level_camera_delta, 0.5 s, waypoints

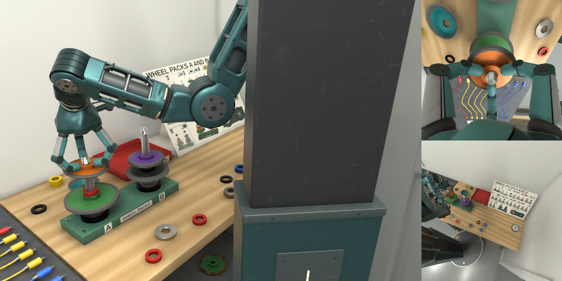R -284 382 708, 0 100 0, 44 0 -90, 34, tips 0 -26 136, 22 13 136, -21 12 136. Base. Camera 541, 0 41 91, 100 1 0

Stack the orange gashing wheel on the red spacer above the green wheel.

R500554499500500500485t500512493i483491489m516492490 B500500500
